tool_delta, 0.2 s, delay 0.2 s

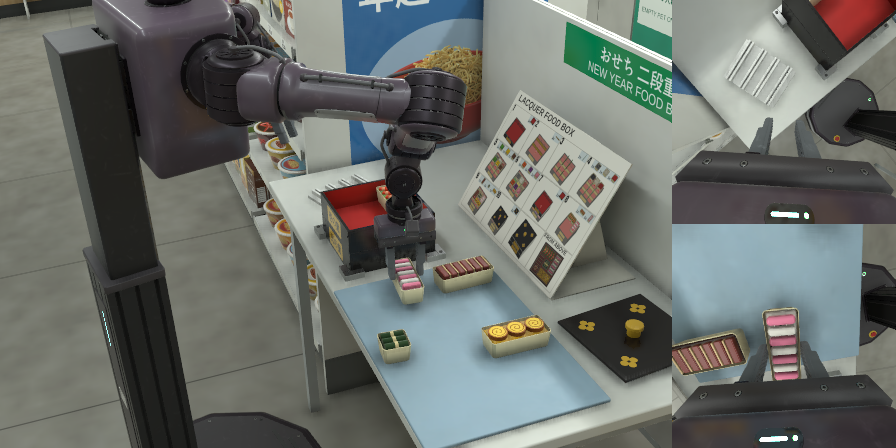R 80 917 1405, 0 100 0, -98 0 -19, 46. L -163 803 1834, 29 95 -15, -45 0 -89, 31. Base. Camera 980, -3 50 87, 100 6 0

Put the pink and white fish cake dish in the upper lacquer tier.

R500499494500500500499 L500500500 B500500500
